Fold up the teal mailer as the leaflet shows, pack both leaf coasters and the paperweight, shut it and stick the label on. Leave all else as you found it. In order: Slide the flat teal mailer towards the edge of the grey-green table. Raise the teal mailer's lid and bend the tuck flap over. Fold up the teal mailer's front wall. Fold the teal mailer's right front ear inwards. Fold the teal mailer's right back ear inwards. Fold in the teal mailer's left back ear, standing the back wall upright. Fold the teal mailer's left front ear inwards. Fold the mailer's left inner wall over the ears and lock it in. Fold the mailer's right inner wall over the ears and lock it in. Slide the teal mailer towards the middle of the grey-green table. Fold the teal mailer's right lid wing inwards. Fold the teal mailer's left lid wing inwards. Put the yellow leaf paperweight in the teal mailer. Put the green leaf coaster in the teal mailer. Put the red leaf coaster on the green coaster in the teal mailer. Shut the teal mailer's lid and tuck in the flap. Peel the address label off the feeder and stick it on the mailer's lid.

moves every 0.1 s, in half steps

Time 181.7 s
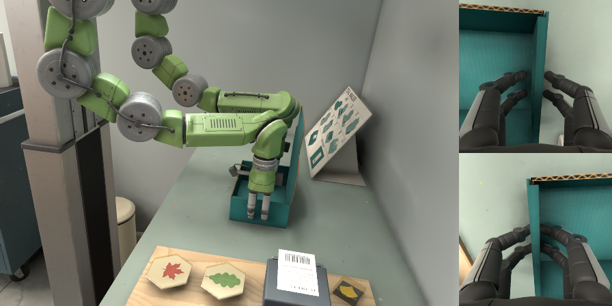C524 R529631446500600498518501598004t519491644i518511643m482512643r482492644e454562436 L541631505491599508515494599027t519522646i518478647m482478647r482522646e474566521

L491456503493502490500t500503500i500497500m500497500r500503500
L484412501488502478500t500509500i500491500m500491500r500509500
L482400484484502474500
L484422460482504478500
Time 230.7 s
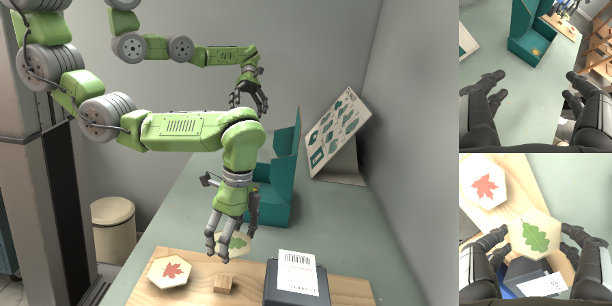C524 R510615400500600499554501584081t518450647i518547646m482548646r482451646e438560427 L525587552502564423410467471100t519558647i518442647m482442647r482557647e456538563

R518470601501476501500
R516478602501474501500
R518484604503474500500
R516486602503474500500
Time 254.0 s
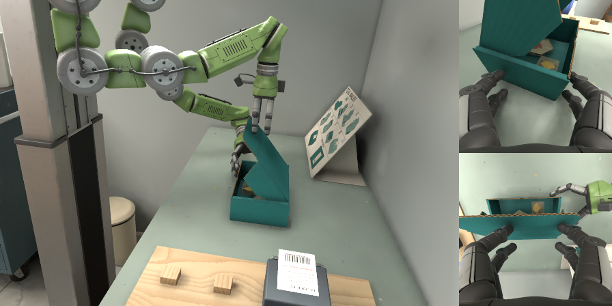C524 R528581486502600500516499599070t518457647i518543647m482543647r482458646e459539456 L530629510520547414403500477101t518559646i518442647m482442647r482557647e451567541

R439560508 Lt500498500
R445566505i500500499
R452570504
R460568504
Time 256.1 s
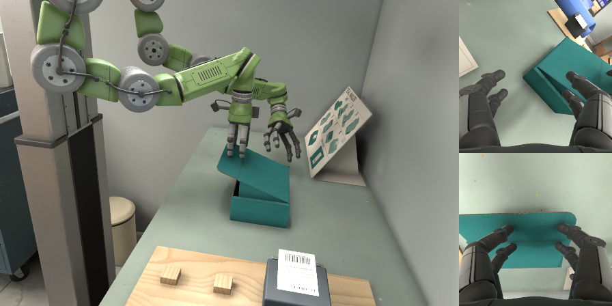C524 R514600489501600500515500599070t518457647i518543647m482543647r482458646e446550452 L555613516507561421424452456100t519558647i518442647m482442647r482557647e481551547

Ri500501500 L529482449506490524500
L504494414505496514500
L487502395
R494502497 L477504390
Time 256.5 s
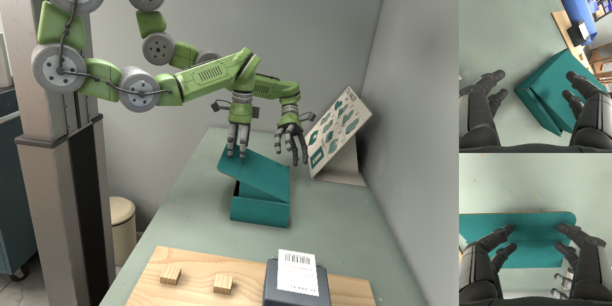C524 R514600489501600500515500599070t518457647i518543647m482543647r482458646e446550452 L560610501501565424436442450100t519558647i518442647m482442647r482557647e485548541

R490512498 L473508389
R484526501 L472510397499502496500
R483532502 L470516427498510486500
R483534502 L470518462499518476500
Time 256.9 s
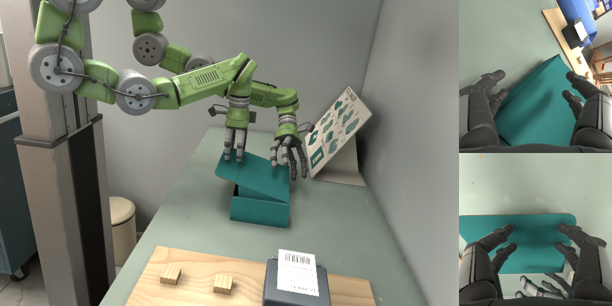C524 R512605489501600500515500599071t518457647i518544647m482543647r482458646e444552452 L554613481501565424432445452100t519558647i518442647m482442647r482557647e479551533

R474536502499500493500 L473516489498522472500
R463540504498500486500i500499500 L477510502498524472500
R453534505499500493500 L480508508500524470500
R453526505501500501500 L478508509501524472500
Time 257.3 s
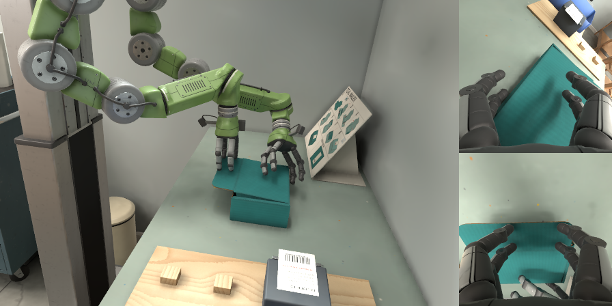C524 R505612490506600499515500599070t518457647i518543647m482543647r482458646e437557449 L550616480502564423415461465100t519558647i518442647m482442647r482557647e474555533

R466534505501500507500 L481510509501526472500
R479548504501500510500 L486512508501524472500
R486556502504500516500 L494508505501514483500
R484560501504500519500
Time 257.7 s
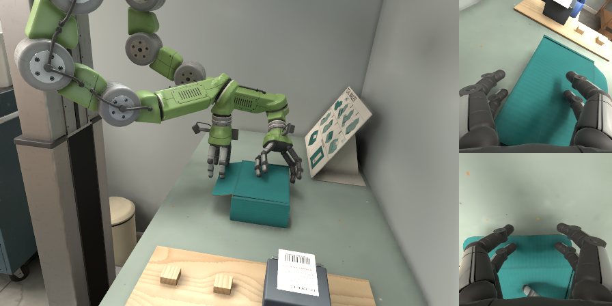C524 R500620491499600501515499599070t518457647i518543647m482543646r482457646e436559449 L547617481502564423405477478100t519558647i518442647m482442647r482560646e472557534

R487564498501500516500r500500501 L494508503501502499500r500498500
R493558498 L496506501501500501500r500497500
R499538499501500501500 L497502497501492510500
R503514500 L500498494501482521500r500496501
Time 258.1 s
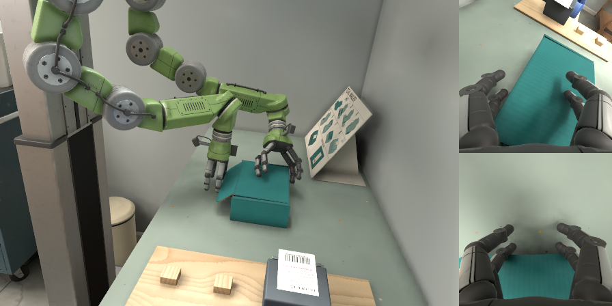C524 R498632491492600501515500599070t518457647i518543647m482543646r482457647e438561449 L547617481501564423407474476099t519558647i518442647m482442647r482559646e472557534

R510498499 L507490490501476527500
R514496498 L510488490499476528500r500499500
R519492496 L512490492499476528500m500503501r500501500
R521488496 L510492493500476530500m500505501
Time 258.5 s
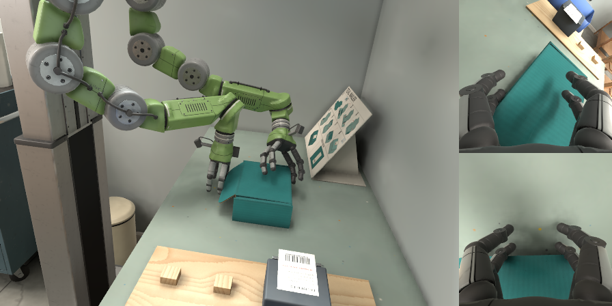C524 R500632490492600501515500599070t518457647i518543647m482543647r482456647e439561450 L550615480501564423418457462099t519558647i518442647m482437645r482557647e475554533

R526480498r500502500 L510492493500474530500m500507502
R528474498 L510494493501474527500m500508502
R524470497 L509494495499476525500m500508502
R520468498 L509494495499478525500m500508502
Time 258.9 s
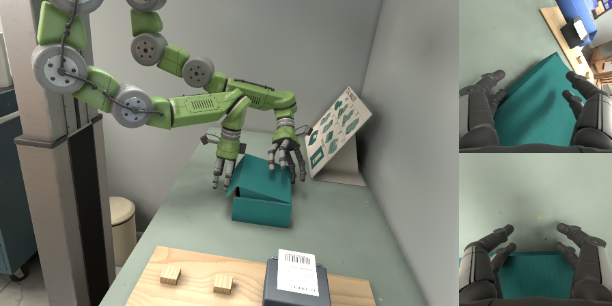C524 R505628490492600501515500599070t518457647i518543647m482542647r482456647e443559451 L554614479502564423435443451099t519558647i518442647m482440646r482558647e478552533

R516468499m500502500r500502500 L506496495499482520500
R514466498e515494505 L502498496501486516500m500507501
R514464498 L500498497
R514462498499500496500r500502500
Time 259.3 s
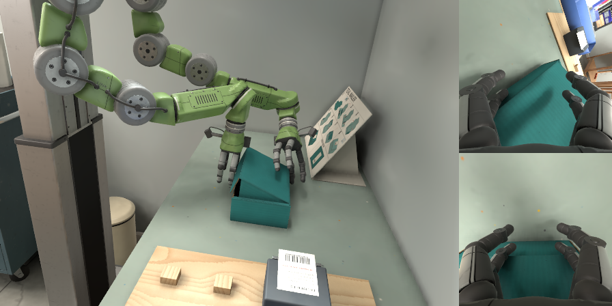C524 R508622489492600501515500599070t518457647i518543647m482543647r482457647e445558451 L555613478501564424445436445100t519558647i518442647m482444647r482558647e480550532

R516464499499500493500r500502500
R514470498499500490500 Lm500503501
R514478498499500490500 Lm500502501
R513486499500500492500
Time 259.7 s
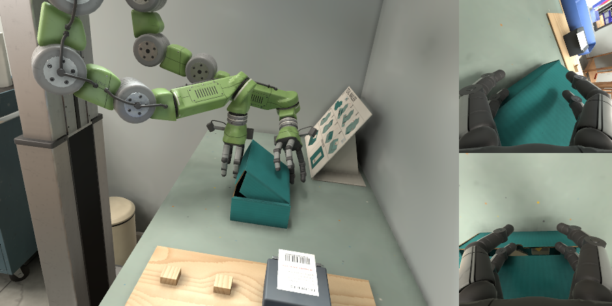C524 R511617489498600501516500599070t518457647i518543647m482543647r482457647e444557451 L555613478502564424445436445100t519558647i518442647m482444647r482558647e480550532

R507492499500498494500r500502500 Lm500502500
R503496500 Lm500502500
hold
R500496500500500500500 Lm500501500
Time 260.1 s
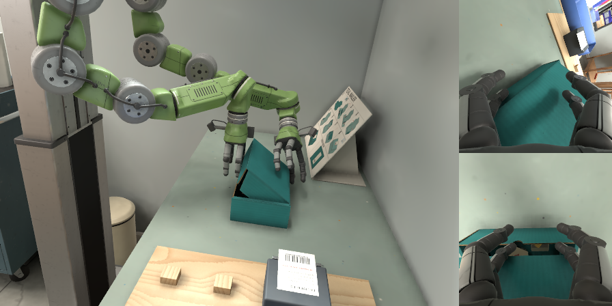C524 R512616489501600500515499599070t518457647i518543647m482543647r482457647e444557451 L555613478502564424445436445100t519558647i518442647m482444647r482558647e480550532

Lm500501500
Lm500501500
R500498497499500496500 L490500498500504494500
R502498496497500491500 L486502497500508489500m500501500
R502500496498500489500 L486502497500510486500m500500501
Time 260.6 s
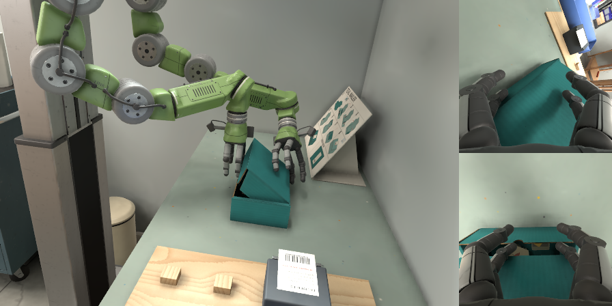C524 R512616488503600499515500599070t518457647i518543647m482544647r482458647e443558451 L554613478502565424441439447099t519558647i518442647m482443646r482558647e479551532

R497502497499498487500 L487502498500512486500m500500501
R497502497499498484500 L492504500500512486500
R499500499499500484500m500499500 L490506501500514486500m500501500
R500498500498500486500 L487508504501516483500
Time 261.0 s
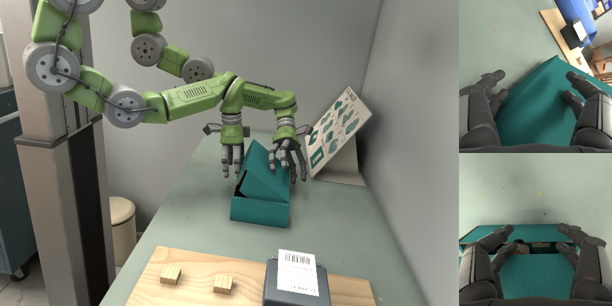C524 R512617488513599499515499599070t518457647i518543647m482544647r482459647e438560449 L554613478502564423431446453099t519558647i518442647m482442647r482560646e478552532

R497498500498500486500r500499499 L484510504502516482500m500500499
R492496497496500484500m500498500r500498499 L487512504502518479500
R483490491498500486500m500499500r500497499 L490512504501520477500m500499500r500496501
R478476485500498494500 L494510505501520475500
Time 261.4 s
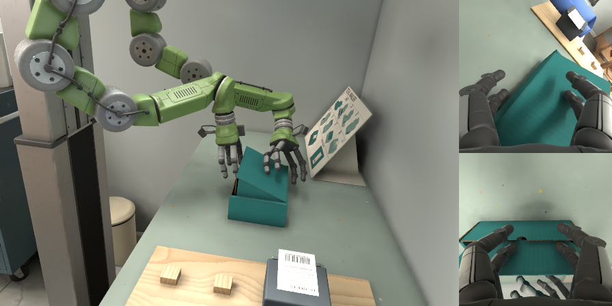C524 R511616487523597497515500599070t518457647i518543647m482543647r482459646e433562447 L552615479502564423419456462099t519558647i518442647m482442646r482561646e476554533

R475462479501498504500r500497500 L494510505501522475500r500495501
R481454468501500510500 L494510505501522475500r500495500
R492456456501500513500r500500501 L496508507502520476500
R505460446501500513500 L496510507502516479500r500496500
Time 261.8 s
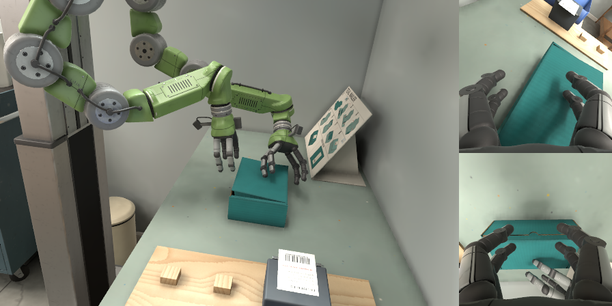C524 R507609482519598498515499599070t518457647i518543647m482543647r482456646e430559444 L551617480502564423409470473099t519558647i518442647m482442647r482558646e476556533

R516466438500500511500 L494508505501514483500
R521474431500500508500 L496506504500510489500
R524478431 L497506503502508490500
R514488454
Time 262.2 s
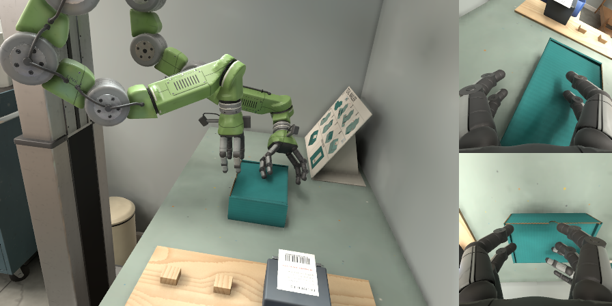C524 R511602469513599499515499599070t518457647i518543647m482543647r482457647e432556443 L551617480502564423404479481100t519558647i518442647m482442647r482559646e476557533

hold
L494508505r500495502
hold
Lr500494502
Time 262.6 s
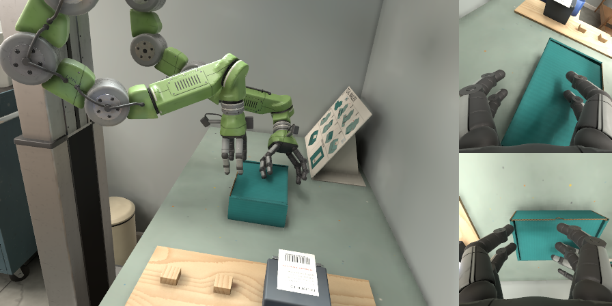C524 R512602465512599499515499599070t518457647i518543647m482543647r482457647e433556442 L551617481502564423404480482100t519558647i518442647m482442647r482560646e476557534

L494508503
R500498503
Lr500493501
hold
R499500501
Lr500493501
hold
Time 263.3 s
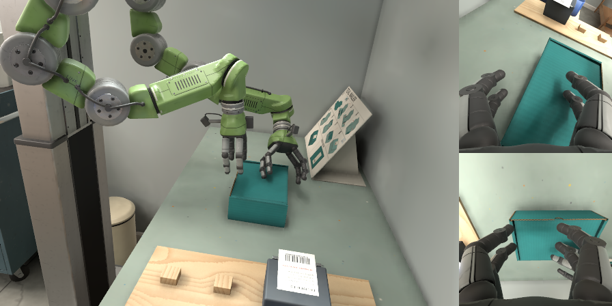C524 R512602466513599499515500599070t518457647i518543647m482543647r482457647e433556443 L551617481501564423404480482100t519558647i518442647m482442647r482559647e476557534

R513498499500508494500t500506500i500494500m500494500r500506500 L496490507501498501500t500495500i500505500m500505500r500493500
R537498496500520486500t500511500i500489500m500489500r500511500 L494456514501490513500t500490500i500511500m500511500r500489500
R553496492501528480500t500512500i500488500m500488500r500512500 L498426527500490514500t500490500i500512500m500511500r500489500
R556496489499532479500t500512500i500488500m500488500r500512500 L496420542501498507500t500493500i500512500m500512500r500488500
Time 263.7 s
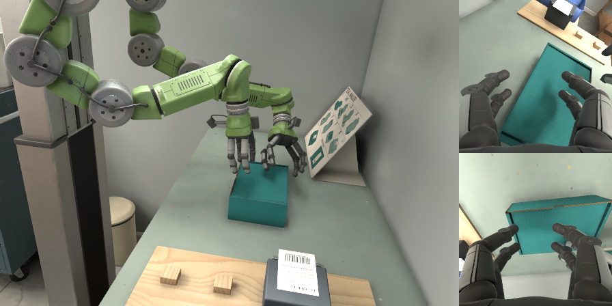C524 R519601465520598497526498596051t518467647i518534647m482534647r482466647e435557443 L551610484501564423406473477082t519549647i518451647m482451647r482549647e474554535

R556494486499534476500t500505500i500496500m500496500r500504500 L496440545504512496500t500496500i500512500m500512500r500488500
R554492485499532476500t500508498i500489497m500489497r500511497 L496468531505524487500t500496500i500512500m500512500r500488500
R553492481501532477500t500502500i500498500m500498500r500503500 L498490518506532483500t500494500i500512500m500512500r500488500
R553492478501532477500t500503500i500496500m500496500r500504500 L498496513506534480500t500492500i500512500m500512500r500488500
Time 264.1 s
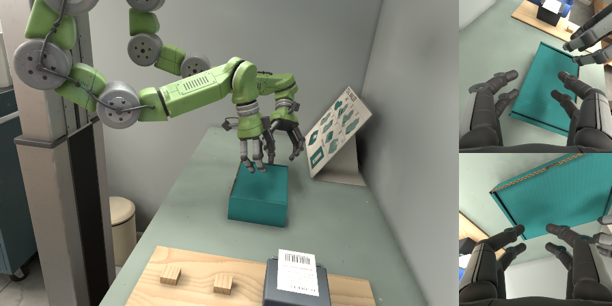C524 R531600461533594490547492588032t518476646i518524645m482524645r482476645e439558444 L550602491495567426402481489061t519543647i518465647m482465647r482535647e476551537

R549492476499532476500t500507499i500490498m500490498r500510498 L498498513506534480500t500490500i500512500m500512500r500488500
R546490476499532476500t500501500i500499500m500499500r500501500 L498498513506534480500t500488500i500511500m500512500r500489500
R543490473499532476500t500505498i500493498m500493498r500508498 L495496513506532480500t500488500i500505500m500506500r500495500
R542490472499534476500t500497501i500504502m500504502r500496502 L495496513506532480500t500487500i500504500m500504500r500496500
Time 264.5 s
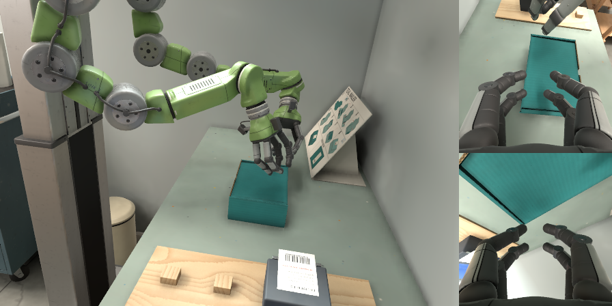C524 R541598457543589483563485576025t518479646i518520645m482520645r482480645e442559445 L550602494488571430401494510037t519531647i518477647m482477647r482523647e480549537

R539490469499534476500 L495498513506532480500t500493498i500510497m500510497r500489497
R536490469501532477500 L497498514506534480500t500498500i500502500m500502500r500498500
R535490467501532477500r500498500 L497498514506534480500t500498500
R531490466499532476500 L498496513506532480500r500504501
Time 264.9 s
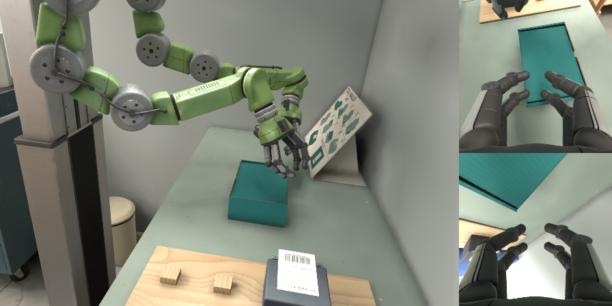C524 R551596449552580470577472558030t518477647i518523647m482523647r482477647e446560446 L549602497483576438407508536024t519522647i518482646m482482646r482518646e483548536

R527492464499532476500 L495498513506532480500
R525492465501532477500 L495496513506532480500m500499500
R521494464499532479500 L495496513506532480500
R518494464498532477500 L495498513508532482500
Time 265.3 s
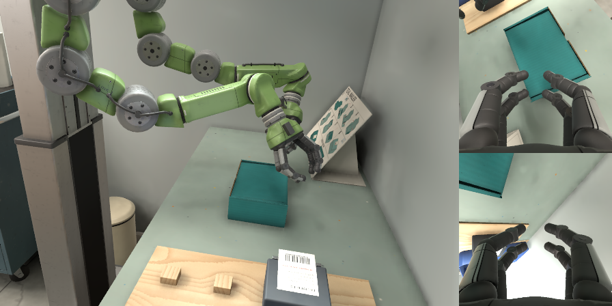C524 R557594441555572457583459539030t518477647i518523647m482523647r482477646e449560447 L549602500480581445420519557023t519520647i518481647m482480647r482520647e484548535

R515496464498532477500 L495498513506532480500
R514498465501532477500 L495496513506532480500
R511498465501532477500 L495498513506534480500
R507500463499532479500e511498503 L495498513506534480500e499512496
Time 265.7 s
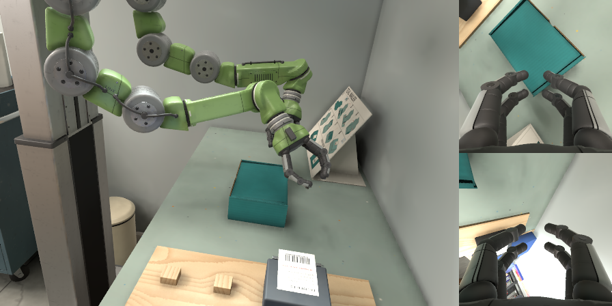C524 R560594435554564446583448521030t518477647i518523647m482523647r482477646e452561447 L549602503480586453436525573023t519520647i518481647m482480647r482520647e483548535

R503502465499532479500 L495498513506532480500
R501504466499532479500 L494498514506532480500
R497504467499532479500 L495496513506532480500
R495506469501532477500 L494498511506532480500
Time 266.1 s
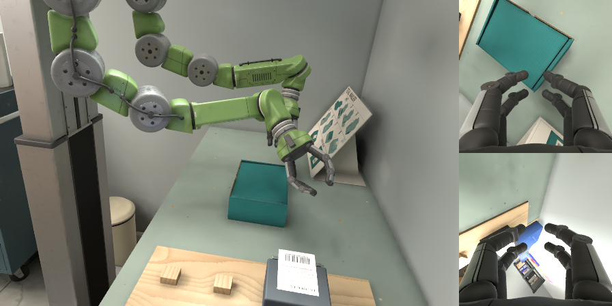C524 R561594427549556433576435503030t518477647i518523647m482523647r482477646e456560448 L548602506483591461460530587023t519520647i518481647m482480647r482520647e481551534

R493508469501532477500 L495498513506532480500
R490514469499532479500 L494498514506534480500
R487516471499532479500 L494498514506534480500
R487516474499532479500 L495498513506532480500
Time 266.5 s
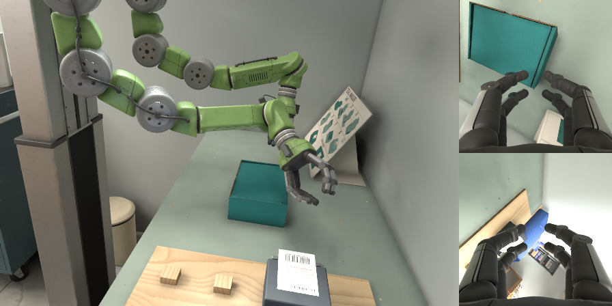C524 R559597419539548422562423484030t518477647i518523647m482523647r482477646e460561449 L548602510489595470490529595023t519520647i518481647m482480647r482520647e478554533

R485518475499532479500 L495498513506532480500
R482520478501532477500 L494498514506532480500
R478522479501532477500 L494498511506524486500
R477524481501532477500 L496498504504512493500
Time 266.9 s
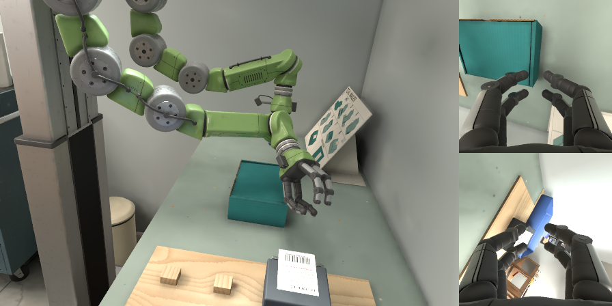C524 R556602414527542414544414472030t518477647i518523647m482523647r482477646e465560450 L547602513495597475514525596023t519520647i518481647m482480647r482520647e474557533

R478528482501532480500
R478530485501532480500
R476532489501532477500
R475534491501532477500
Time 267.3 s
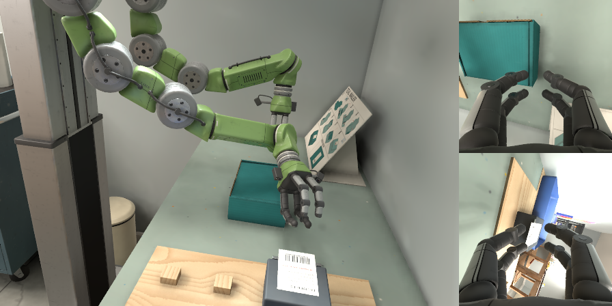C524 R551608411513539409522409464030t518477647i518523647m482523647r482477646e472558451 L547602513496597477516524596023t519520647i518481647m482480647r482520647e474558533

R473536492502532479500
R473536495502532479500
R477528496501526483500
R487512498500514492500
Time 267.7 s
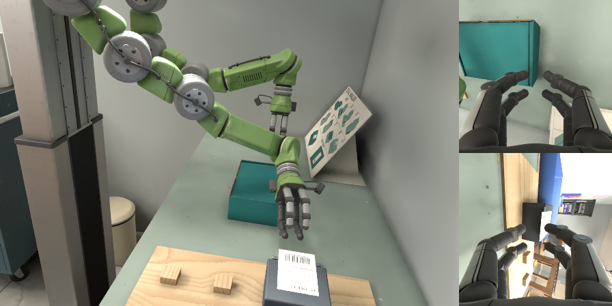C524 R546615410500538408503408462030t518477647i518523647m482523647r482477646e482551453 L547602513496597477515524596023t519520647i518481647m482480647r482520647e474558533

hold
hold
hold
hold
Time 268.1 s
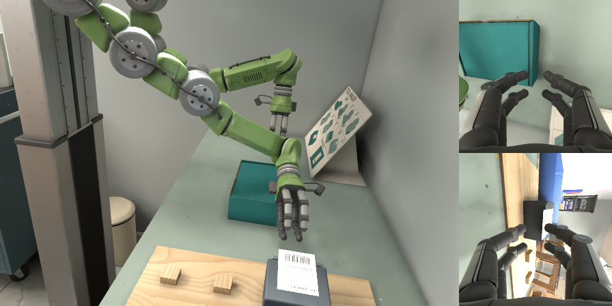C524 R545616410497538408499408462030t518477647i518523647m482523647r482477646e484550453 L547602513496597476515524596023t519520647i518481647m482480647r482520647e474558533

hold
R494496497 L497500500
R493496496
hold
